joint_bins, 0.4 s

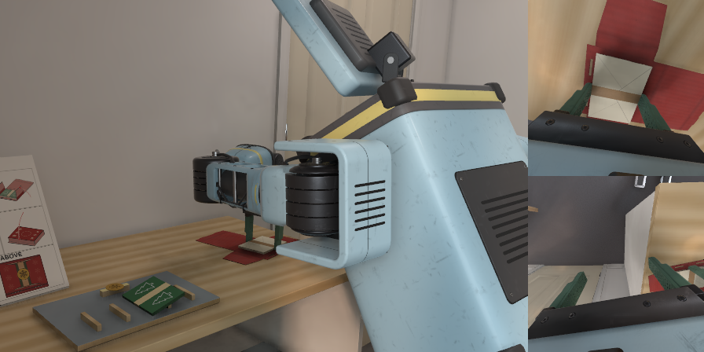R joints 130 62 -89 114 -83 96 -143, 464 -312 131, 0 -1 -100, -26 97 -1, 110. L joints 116 -3 -90 63 85 -88 -8, 552 -66 21, 0 1 -100, 96 27 0, 81. Torso joints 343. Base. Camera -446 826 450, 74 -65 -18, -66 -75 4

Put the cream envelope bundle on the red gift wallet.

128 128 128 128 128 128 128 255 126 128 127 127 127 130 128 217 128 128 128 128
